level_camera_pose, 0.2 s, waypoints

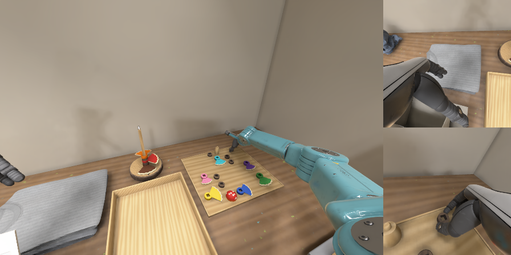R 237 508 688, -31 93 21, 52 -2 86, 14, tips 15 27 124, 15 68 125, 6 43 74. L -389 246 227, 50 86 -2, 78 -47 -41, 96, tips 15 12 123, 21 -106 124, 4 -106 125. Base. Head -36 28. Camera 530, 0 47 88, 100 0 0
R559627422469593521552498586014t500500500i500500500m500500500 L403561307550586498578453459096t500500500i500500500m500500500 B500500500 E500500

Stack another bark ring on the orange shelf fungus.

R559627422469593521552497586010t500503500i500497500
